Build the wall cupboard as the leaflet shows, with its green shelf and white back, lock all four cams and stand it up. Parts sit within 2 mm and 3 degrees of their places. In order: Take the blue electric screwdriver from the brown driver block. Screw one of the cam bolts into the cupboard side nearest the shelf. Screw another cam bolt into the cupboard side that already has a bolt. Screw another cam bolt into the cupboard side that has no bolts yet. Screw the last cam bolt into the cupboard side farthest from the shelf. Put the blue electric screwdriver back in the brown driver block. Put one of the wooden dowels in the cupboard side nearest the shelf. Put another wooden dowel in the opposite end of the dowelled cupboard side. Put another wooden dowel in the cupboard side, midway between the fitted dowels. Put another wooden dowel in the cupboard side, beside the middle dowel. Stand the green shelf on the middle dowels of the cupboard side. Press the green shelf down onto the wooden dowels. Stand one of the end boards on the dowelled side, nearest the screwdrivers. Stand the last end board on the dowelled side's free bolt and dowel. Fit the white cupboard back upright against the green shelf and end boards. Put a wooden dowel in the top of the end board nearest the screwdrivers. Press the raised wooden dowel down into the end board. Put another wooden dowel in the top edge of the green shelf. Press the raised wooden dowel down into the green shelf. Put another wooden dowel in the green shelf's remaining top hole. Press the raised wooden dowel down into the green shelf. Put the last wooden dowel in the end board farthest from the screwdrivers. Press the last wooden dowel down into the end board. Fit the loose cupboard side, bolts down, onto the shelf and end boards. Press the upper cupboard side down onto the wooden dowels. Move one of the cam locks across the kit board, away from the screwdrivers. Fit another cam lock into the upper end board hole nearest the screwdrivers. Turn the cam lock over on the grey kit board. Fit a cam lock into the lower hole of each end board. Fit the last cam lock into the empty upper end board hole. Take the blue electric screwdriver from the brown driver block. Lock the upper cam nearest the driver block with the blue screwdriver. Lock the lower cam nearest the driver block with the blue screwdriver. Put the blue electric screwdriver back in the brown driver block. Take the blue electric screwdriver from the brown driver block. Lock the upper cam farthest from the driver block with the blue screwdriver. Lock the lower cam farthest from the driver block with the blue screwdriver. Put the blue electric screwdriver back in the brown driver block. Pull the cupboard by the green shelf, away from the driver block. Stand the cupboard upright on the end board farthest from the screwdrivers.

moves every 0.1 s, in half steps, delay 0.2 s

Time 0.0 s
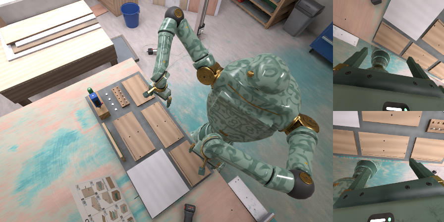C563 R502720374500600500421500562110e518638440 L550710290499600500422499562110e616654258

hold
B500497497
B499490489
R498500502 B498480478
B497470468
B496463460
L498498504 B495460456
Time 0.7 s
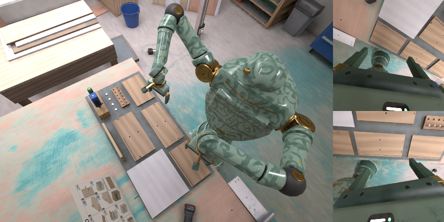C563 R499720383500600500424500565110e517638446 L543710297499600501424499566110e609654262

L502498502 B495460456
B495461458
B496466464
B497474473
B498484483
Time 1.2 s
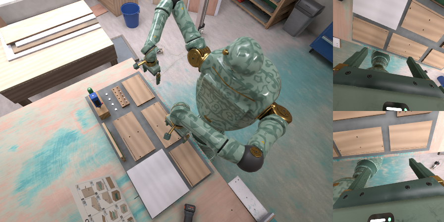C563 R489720417501600500435500576110e517638475 L519710325499600500435499576110e580654279

hold
hold
hold
hold
hold
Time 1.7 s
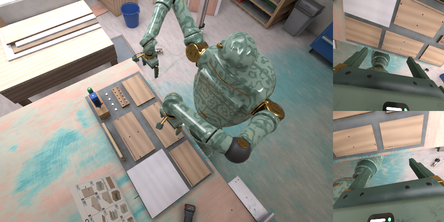C563 R487720426500600500438500579110e518638486 L514710333499600500439499579110e570654287

hold
hold
hold
hold
R495492486490512499500 L509506519516496497500
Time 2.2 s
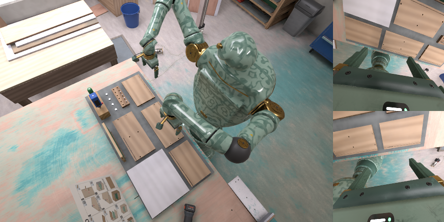C563 R487720426500600500438500578110e518638486 L514710333499600500439499579110e570654287

R490482469478528495500 L518512537534492492500
R481468449465544492500 L527510554553486487500
R474458437455554487500 L534502566569480484500
R470446436451556483500 L534490566575476479500
R468438436449556479500 L532476558577474477500
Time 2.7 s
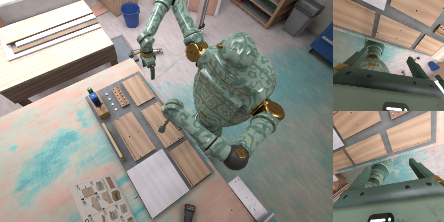C563 R484715418502598482458518589110e518642489 L518711342505596528432483572110e571663282

R464430438449556477500 L525462545575470475500
R462424442448554473500 L518450531573468474500
R461418448448550469500 L513442515570468472500
R459414454446546465500 L508438500570466470500
R458410461446544461500 L501434482570466466500
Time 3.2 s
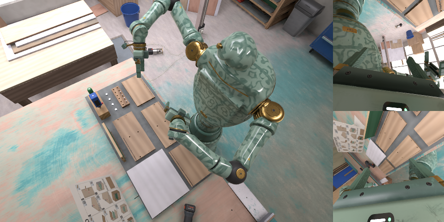C563 R475698402501579439512561579110e517654495 L525703353507557582412464532110e579689273

R458410467447540459500 L496432466568466464500
R458410472447538455500 L493430450568468462500
R458412476447534453500 L490432434568468460500
R459420478447528449500 L489438421566470460500
R459430478449524445500 L490444408566472458500
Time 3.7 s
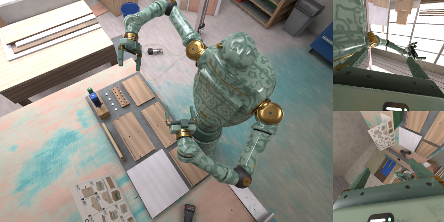C563 R464674393495543410561573532110e514662496 L524686345487501599401489488110e593711270

R460448474452518441500 L492448396568474458500
R464466466456512437500 L493454384570476458500
R473498448464506432500 L496460374570480458500
R482532429472502428500 L502466368572482460500
R495566414480498429500 L510472361572484462500
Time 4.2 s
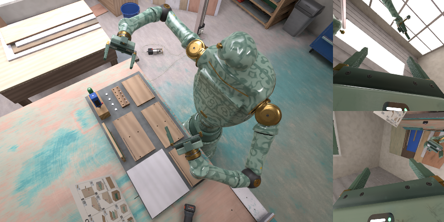C563 R453660386492506401594535494110e507671494 L522673319457458580412539473110e611723271

R504586408486498431460 L515478357574488463500
R501594412490504429460 L525484354576490467500
R489594421493510426460 L533488354578492471500e568504506
R470584438493518424500 L541494355579494475500e567500508
R453574453493524426500 L549498355581496477500e565500510
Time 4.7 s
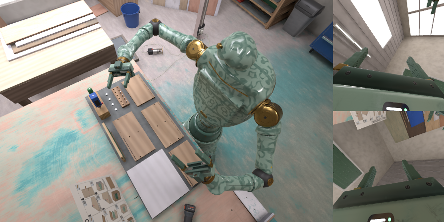C563 R451679364490496401595469492065e494686483 L526667282432438538434575504110e628728272

R440566470494530428500 L557502358581498483500
R431562484496534430500 L564506366581498487500
R424560497496538430500 L572512371583498489500
R420558505494540432500 L579518379584498493460
R421558515492544432500 L579524391584498493460
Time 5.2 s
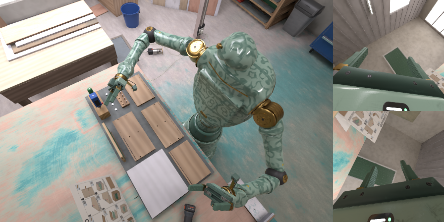C563 R436697355466504406552417478065e487692472 L540667246420441492447564555110e645727274

R421558523492546434500 L576534405584498491460
R426558531492546436500 L568548432579498485475
R430556536492548436500 L555564457575498475500
R436556542492550438500 L534584492564502462500
R445554545490550440500 L514600527553508451500e556434501
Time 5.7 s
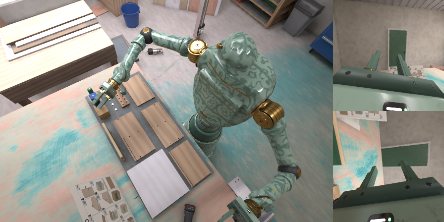C563 R416712359441525423486403479065e482688466 L558677222415470457451516586044e661723279

R451552551490552440500 L500614560540516439500e548424495
R457546553488552441500 L495622584530522432500
R469542552488554443500 L498624598522530433500
R477538553489556445500 L505620608518536435500
R485530551489556445500e491484477 L517612613514540437500
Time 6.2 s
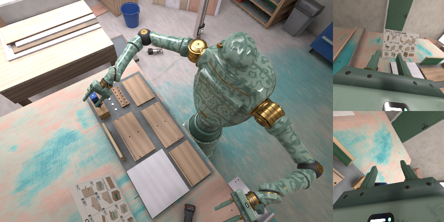C563 R403725371433554449434426508065e480685460 L560705235411531466465503594044e675707279

R493524551487556447500 L527602613512542441500
R503516548487556447500 L530580596511536451500
R511512545487556447500 L526556573508528465500
R519502541487556447500 L516530539505518480500
R524494535489556449500 L507510514
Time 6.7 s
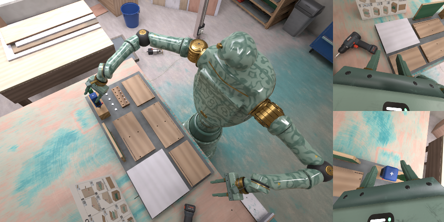C563 R401732384447580472422467553065e478682455 L565731261431573498498502600044e675694275

R524490527491546458500
R519488517494534468500
R511492509497518482500
hold
hold
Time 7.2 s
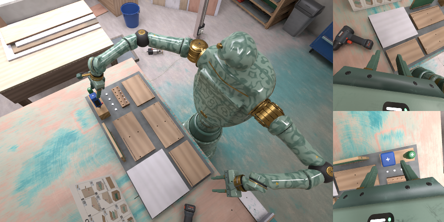C563 R406731391471594481444499583065e476679450 L567733264436576502504500600044e674692274

hold
R500498502
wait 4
R498508498
R496520496500502500500
R490534495
